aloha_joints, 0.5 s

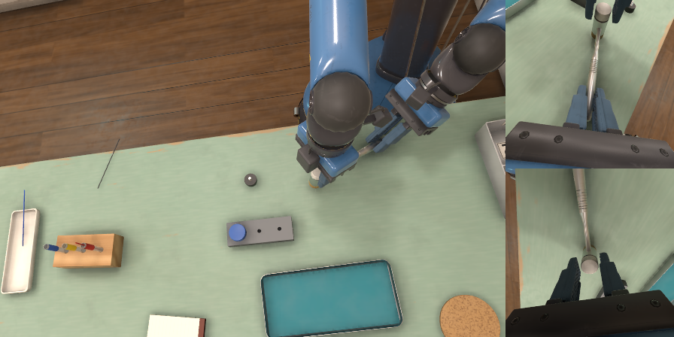R joints -30 32 49 -7 -76 55, 567 33 910, 12 -7 -99, 41 91 -1, 32. L joints -11 -16 90 24 -31 147, 450 96 871, 64 -34 -69, -47 -88 -1, 14. Torso joints 845. Camera 762 140 1572, -20 -30 -93, -53 84 -16
[-0.195, -0.276, 1.564, 0.414, -0.540, 2.564, 0.15, -0.521, 0.552, 0.856, -0.123, -1.334, 0.967, 0.34, 0.845]

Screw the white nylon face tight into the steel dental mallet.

[-0.195, -0.276, 1.564, 0.413, -0.540, 2.564, 0.00, -0.520, 0.550, 0.860, -0.119, -1.336, -0.210, 0.34, 0.845]
